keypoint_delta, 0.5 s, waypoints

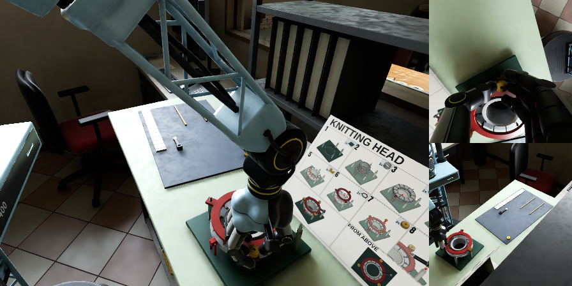R 89 512 345, 0 100 0, -100 0 0, 18, tips 0 -19 174, 30 15 176, 0 22 178, -30 13 175. Base. Camera 632, 0 57 82, 100 0 0

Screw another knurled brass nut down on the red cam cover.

R497500500478500484522500516t500508498i500500500m500491498r500500501 B500500500
